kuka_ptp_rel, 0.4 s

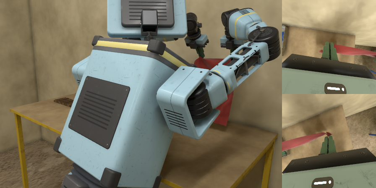R joints 146 18 -92 72 98 -94 -126, 602 -101 1197, 34 -1 -94, -1 -100 0, 2. L joints 140 23 -82 84 79 -92 -119, 617 99 1203, 57 0 -82, 0 -100 1, 2. Torso joints 408. Base. Camera -606 -708 1366, 67 70 -26, 72 -69 1

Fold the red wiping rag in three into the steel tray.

R: PTP_REL {A1 0.06, A2 0.15, A3 0.03, A4 0.25, A5 0.02, A6 -0.01, A7 0.11}
R: GRIP(0.0)
L: PTP_REL {A1 0.02, A2 -0.01, A3 0.00, A4 0.09, A5 -0.02, A6 -0.03, A7 0.09}
L: GRIP(0.0)
SET_base({forward -2.4, left 36.3, turn_left 0.29})
